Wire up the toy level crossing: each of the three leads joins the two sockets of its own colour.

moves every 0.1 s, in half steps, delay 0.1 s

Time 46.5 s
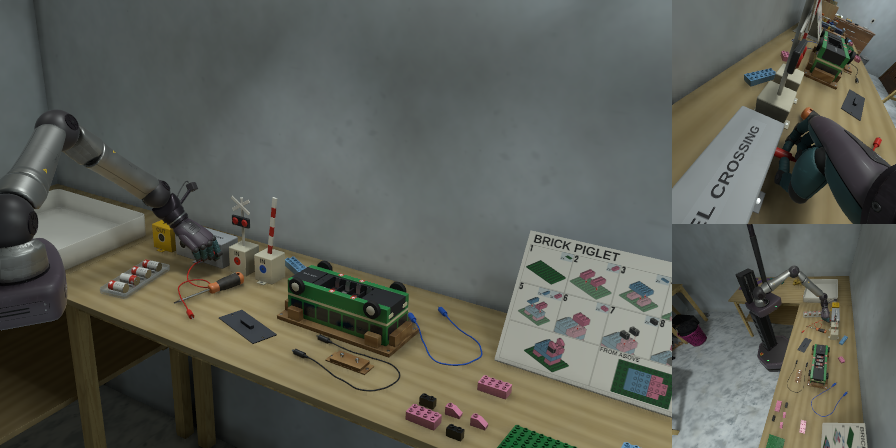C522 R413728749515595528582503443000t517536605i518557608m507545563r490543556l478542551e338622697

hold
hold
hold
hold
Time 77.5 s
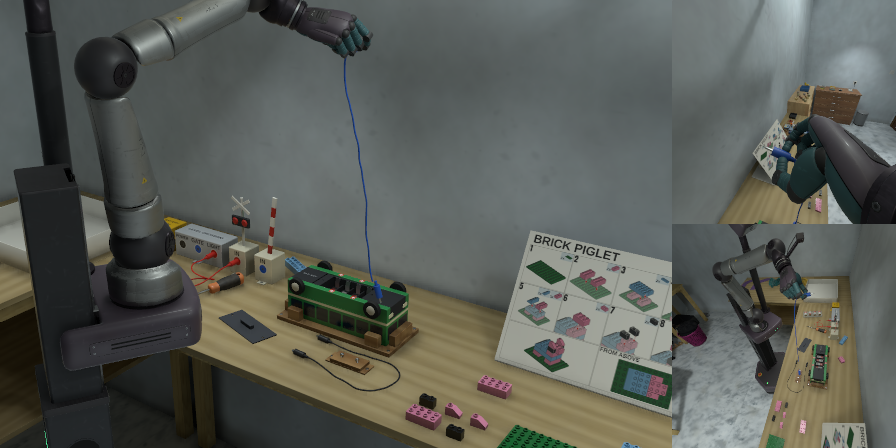C522 R501567649550576541581476447002t519534606i519557608m507545562r490543556l477542551e398561575

B451552500
B452551500
B454549501
B457546501
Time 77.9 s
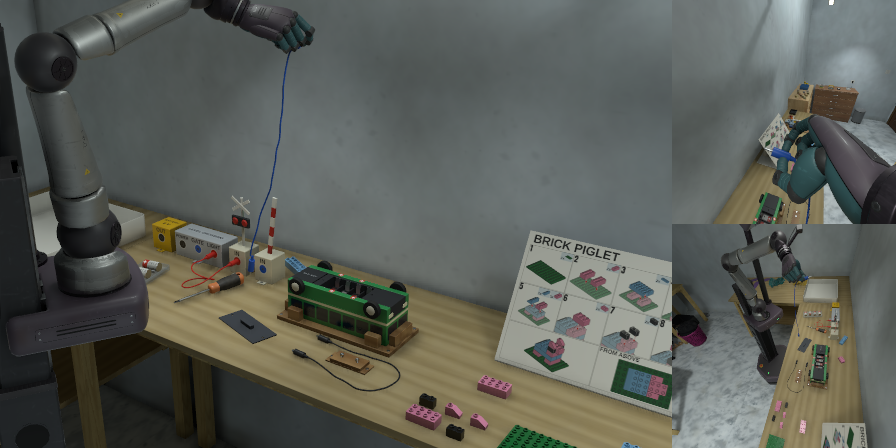C522 R474567660550576541581476447002t519534606i520557608m507545562r490543556l477542551e370561586

B461541500
B465537500
R504500496 B470532500
B475526500
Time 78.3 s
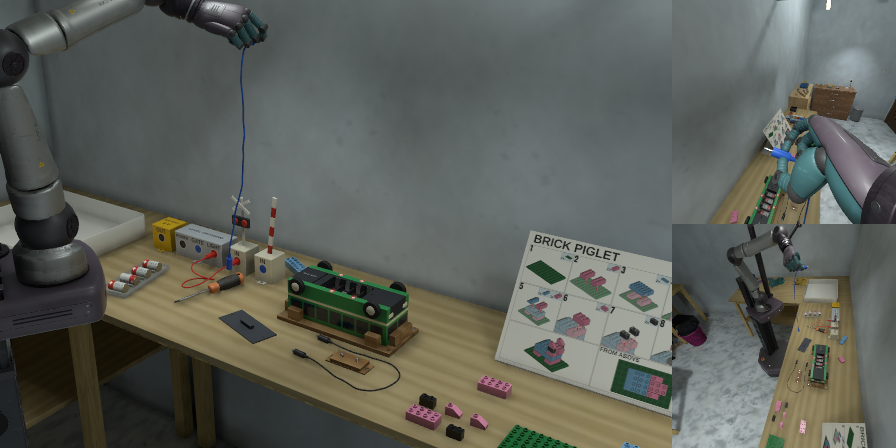C522 R455567668550576541581475447002t519534606i520557608m507545562r490543556l477542551e350561594

B481520500
B487514500
B494507500
hold
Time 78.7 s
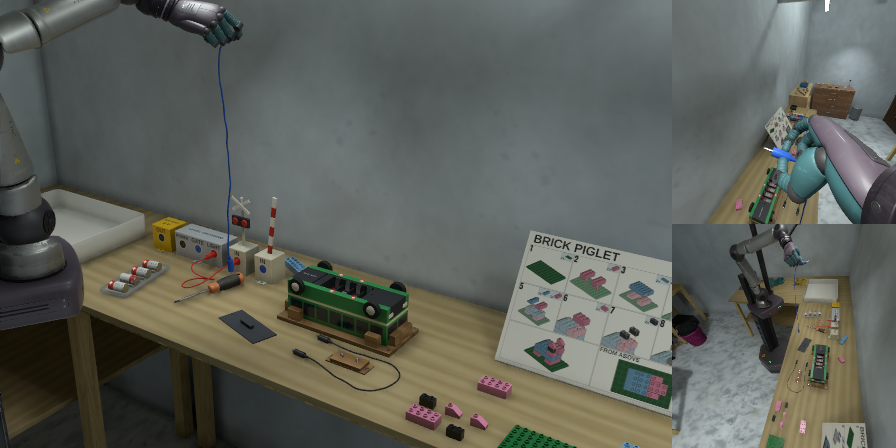C522 R445567672550576541581475447002t519534606i520557608m507545562r490543556l477542551e342561598

hold
hold
hold
hold
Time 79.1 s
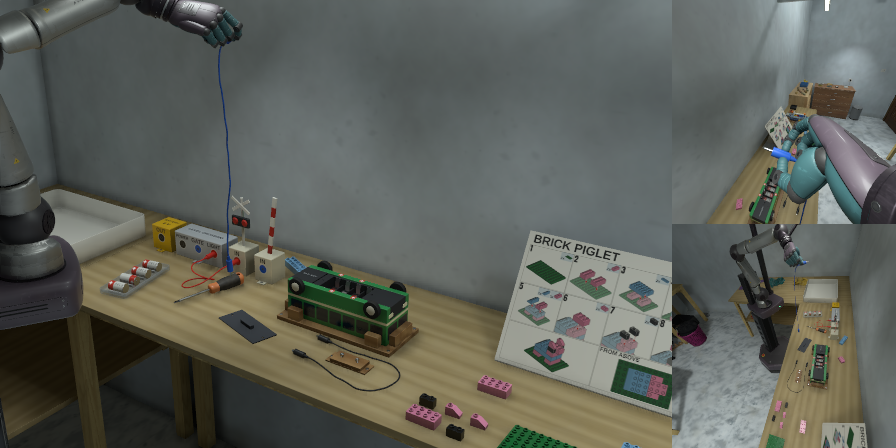C522 R446568672550576541581476447002t519534606i520557608m507545562r490543556l477542551e342561598

hold
hold
hold
R498502498
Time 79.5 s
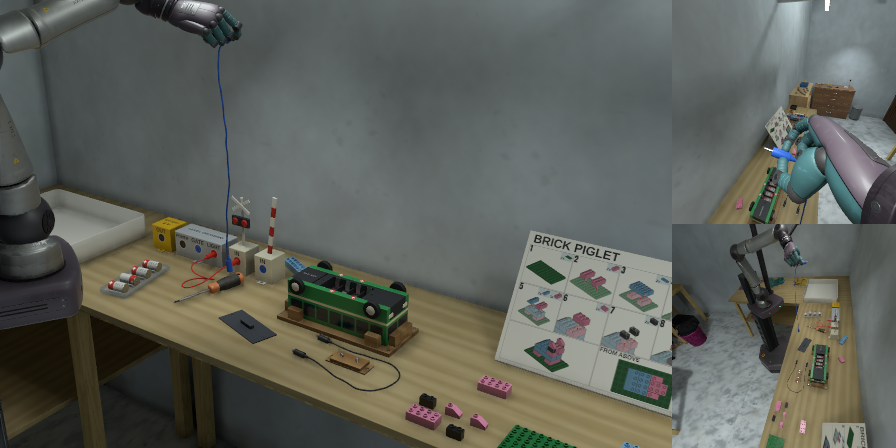C522 R446567672550576541581476447002t519534606i520557608m507545562r490543556l477542551e342561598

R496504500
R494510503
R489516505
R485526511
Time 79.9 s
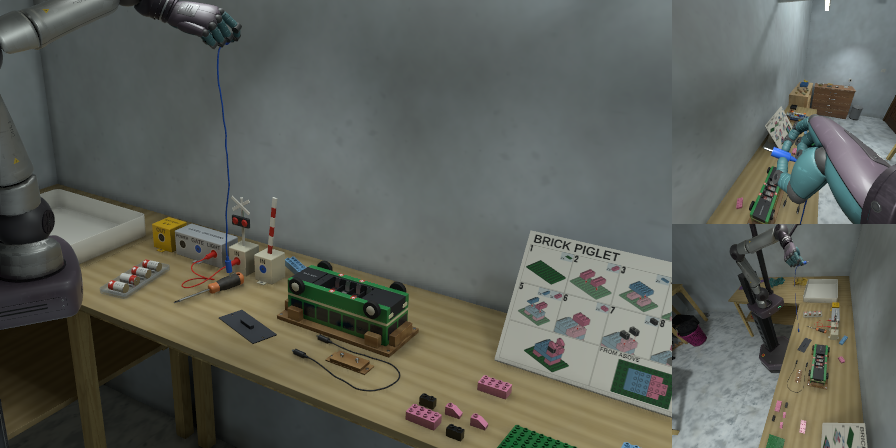C522 R445569673550576541581476447002t519534606i520557608m507545562r490543556l477542551e342561597

R481536514
R476546518
R470556521
R465566527
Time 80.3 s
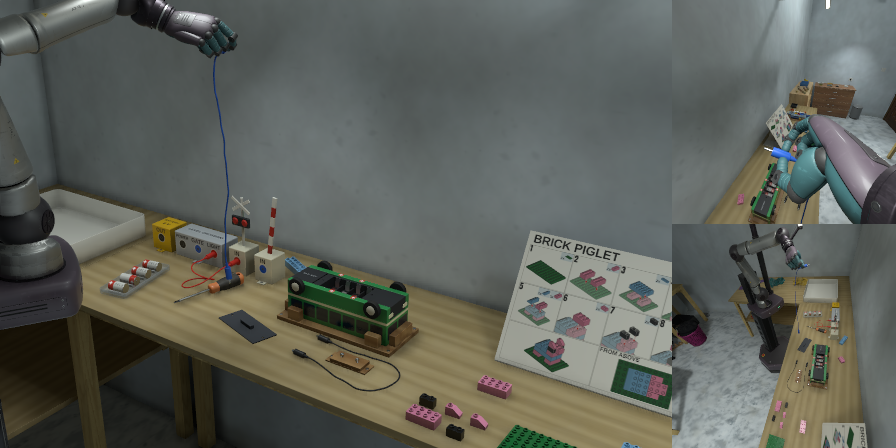C522 R442575676550576541581476447002t519534606i520557608m507545562r490543556l477542551e342562596

R461574530
R457584534
R450592540
R446602545
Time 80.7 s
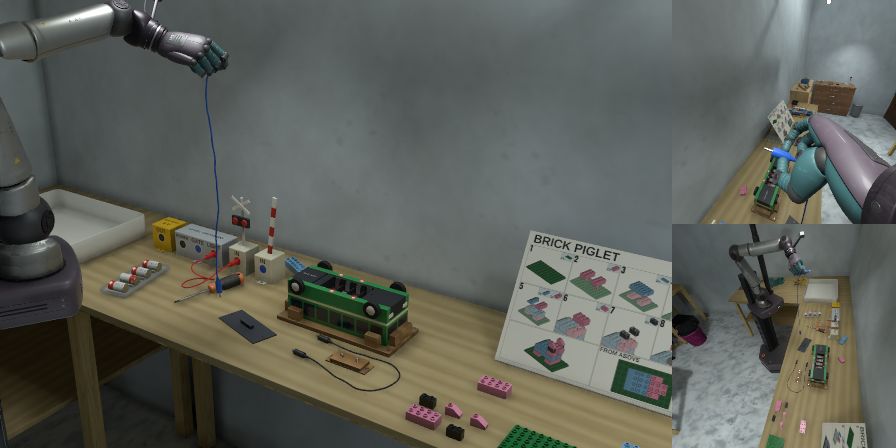C522 R435588681550576541581475447002t519534606i520557608m507545562r490543556l477542551e341562596

R441610549e512494521
R437616552
R433620554t502510495
R430620556498500502500
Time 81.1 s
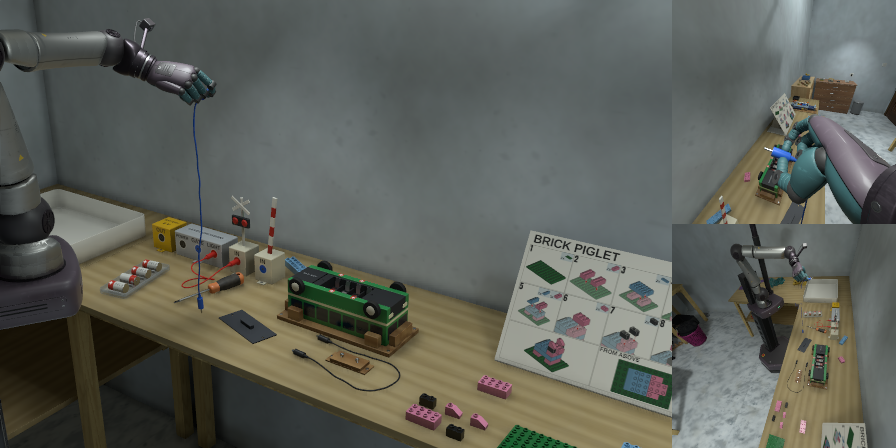C522 R426606690551576541581475446002t519534606i520557608m507545562r490543556l477542551e343561601

R430620558496500504500
R430618560493502505500
R430618560493502505500
R428616562493502505500
